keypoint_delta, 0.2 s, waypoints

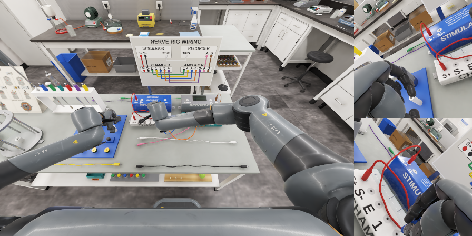R -139 580 479, 1 99 17, -41 -15 90, 0, tips 17 37 123, 24 53 124, 6 54 125, -13 42 57. L -322 522 353, 1 100 -1, 33 -1 -94, 10, tips 17 -28 108, 25 -64 109, 6 -44 75, -13 -40 67. Base. Head 0 52. Camera 662, 0 79 62, 100 0 0

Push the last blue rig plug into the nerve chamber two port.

R499505499498500504502501496t503527487i499485493m500486492r500499500 L500500500498500505501500496t500500500i500500500m500500500r500500500 B500500500
